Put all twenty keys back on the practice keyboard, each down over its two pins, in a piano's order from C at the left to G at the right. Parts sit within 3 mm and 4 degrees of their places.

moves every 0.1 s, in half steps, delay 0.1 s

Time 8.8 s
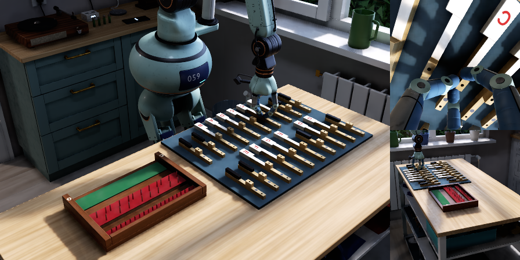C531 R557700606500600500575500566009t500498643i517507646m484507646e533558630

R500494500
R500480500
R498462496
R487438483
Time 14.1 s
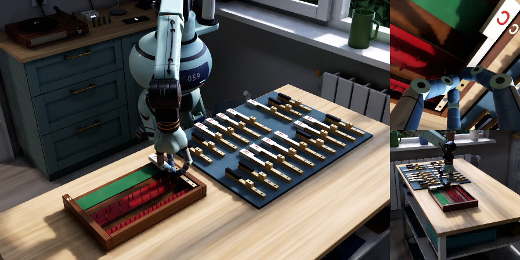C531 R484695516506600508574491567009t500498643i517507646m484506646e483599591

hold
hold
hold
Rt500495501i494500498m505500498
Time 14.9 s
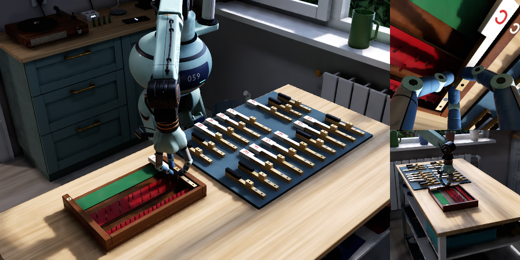C531 R485695516506600507574491566021t500487644i519510647m481510646e483598591

Rt500487503
Rt500487504
Rt500486505
R496502498t500485505i500499500
R494496496t500482505i501500500m498501500
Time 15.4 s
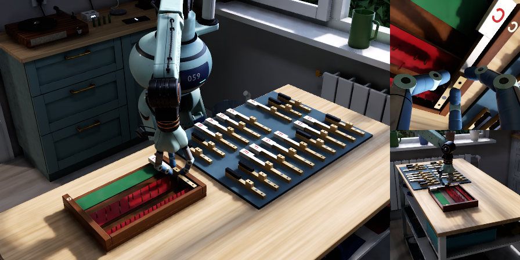C531 R485694516506600507574491566026t500483644i520512647m480512647e483598591

R494484496t500480505
R500472500t500480505
R531462516t500502500
R564460531t500509498
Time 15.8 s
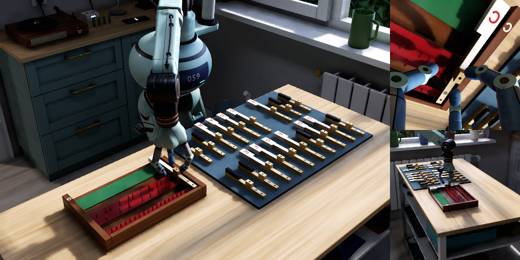C531 R485690516506600507574491566041t500463649i521512647m478513647e483596592

R583472542t500511498
R593486547500500502500
R595496549498498502500
R595498549
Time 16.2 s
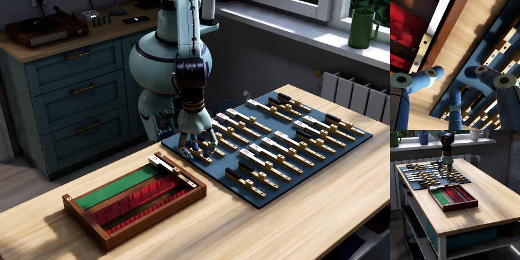C531 R504685525505600506574492566034t500474647i521512647m478513647e492582597

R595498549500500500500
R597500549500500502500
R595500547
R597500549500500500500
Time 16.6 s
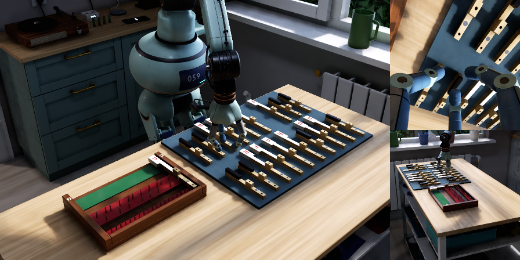C531 R524685536504600505574494567034t500475647i521512647m478513647e504575602

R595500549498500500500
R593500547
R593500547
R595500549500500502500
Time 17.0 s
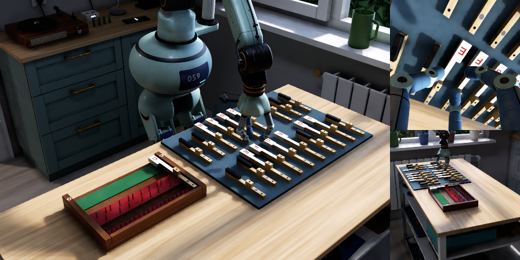C531 R548685548504600504574495567034t500475647i521512647m478513647e517571609

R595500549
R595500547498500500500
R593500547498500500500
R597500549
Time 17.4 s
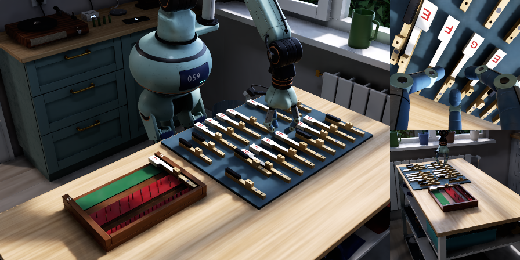C531 R566685557502600503574496567034t500475647i521512647m478513647e526571614

R597500549500500500500
R595500547498500500500
R595500547
R593502547500500500500
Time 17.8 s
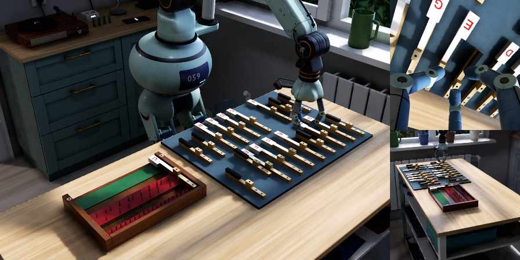C531 R590685569502600502574498567034t500475647i521512647m478513647e539575621

R595500547498500502500
R595502547
R595502549498500500500
R593508547498500500500
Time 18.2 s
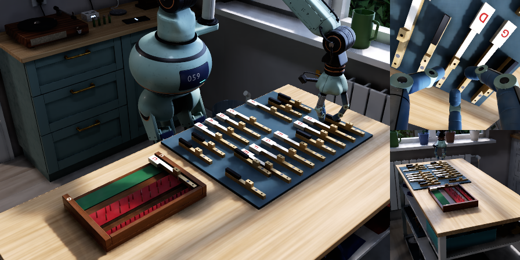C531 R608685578500600501574499567034t500475647i521512647m478513647e547581626

R589520545
R579532540
R550536526
R523534512
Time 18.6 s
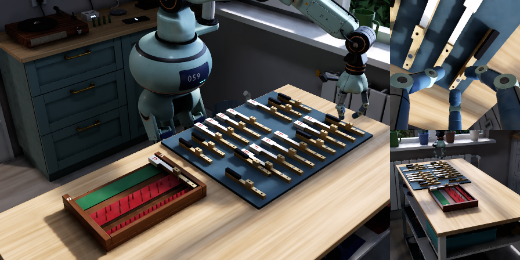C531 R627691588500600500574500567034t500475647i521512647m478513647e558598632

R506520502
hold
hold
R500504498
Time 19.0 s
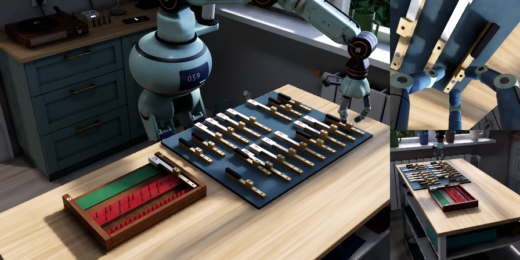C531 R627694588500600500574500567034t500475647i521512647m478513647e559600632

R500508498
R498516498
R498520498t500506500i495497500m505497500
R500524500
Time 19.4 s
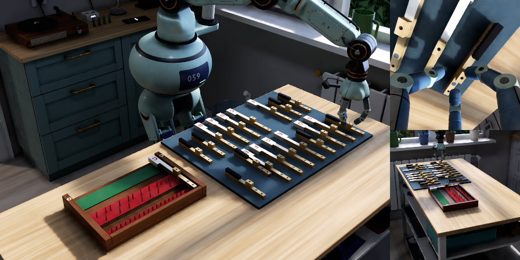C531 R627696588500600500574500567034t500475647i521512647m478513647e559601631

R500522500t500506500i495497500
R500514500t500506500i495497500m505497500
R500508500t500506500i499500500m501500500
Rt500506499i499500499
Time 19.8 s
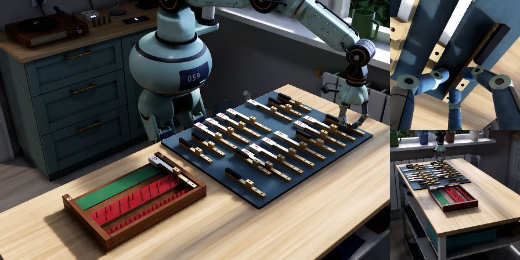C531 R627700588500600500574500567022t500483647i517509648m482510647e559604631

R500502500t500506500
Rt500505500m501500499
Rt500505500
Rt500505500
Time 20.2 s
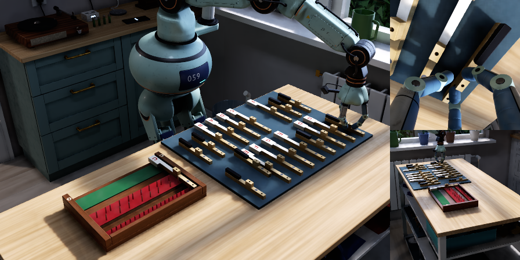C531 R627700588500600500574500567018t500490647i518509647m482510647e559605631

Rt500505500
Rt500502499i496499499m504498499
Rt500503497i492496496m508496496
Rt500503497i490496496m509495496
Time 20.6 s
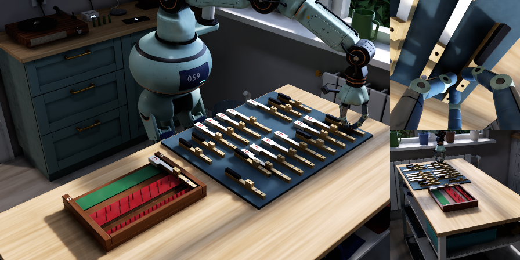C531 R627700588500600500574500567014t500494646i517509647m482509647e559605631

Ri491496496m509496496
hold
hold
hold
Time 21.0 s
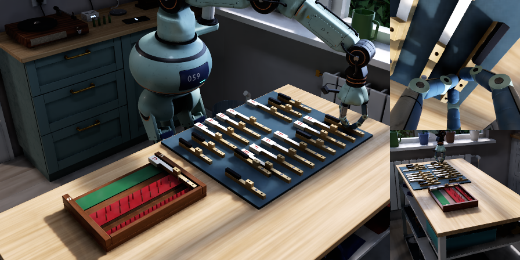C531 R627700588500600500574500567010t500497644i516506646m483507646e559605631

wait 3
R500498500
R500494500
R500482500
R498466498
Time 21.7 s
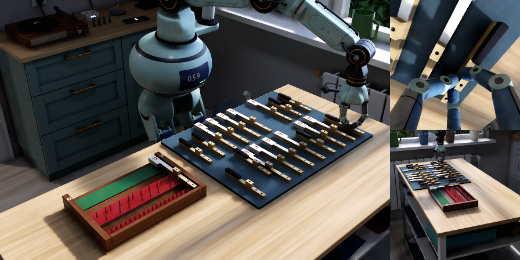C531 R627699588500600500574500567010t500497644i516506646m483507646e559604631

R485442491
R465426479
R438440465
R417466454502502502500
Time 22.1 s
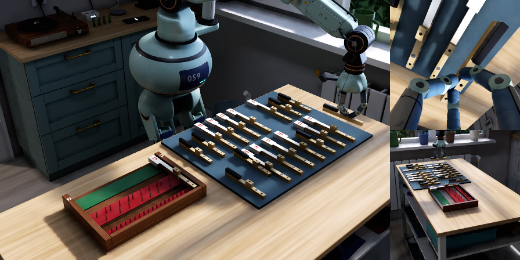C531 R620685583501600500574500567010t500497644i516506646m483507646e554589630

R408486447504500502500
R406494447
R406498447502500500500
R408500449
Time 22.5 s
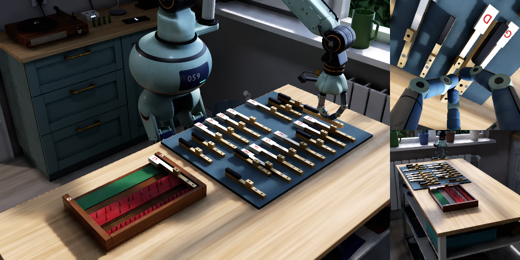C531 R599683572501600502575498567010t500497644i516506646m483507646e544579623

R406500447502500500500
R406498447502500502500
R406500447502500502500
R408500447502500500500
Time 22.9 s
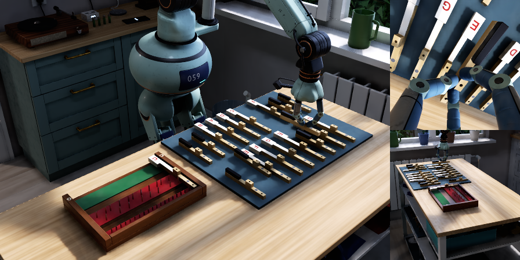C531 R579683560500600503575498567010t500497644i516506646m483507646e533575617

R404500445502500500500
R406500447
R406500449502500502500
R408500449
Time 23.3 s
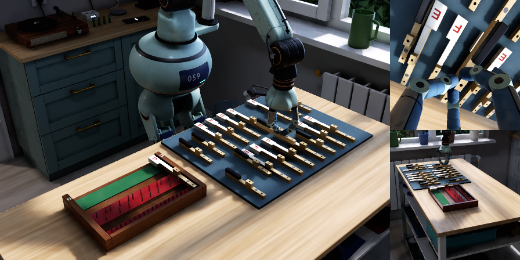C531 R558683549501600504575497567010t500497644i516506646m483507646e523574610

R404500445502500500500
R404500445502500500500
R406500445502500500500
R406500447
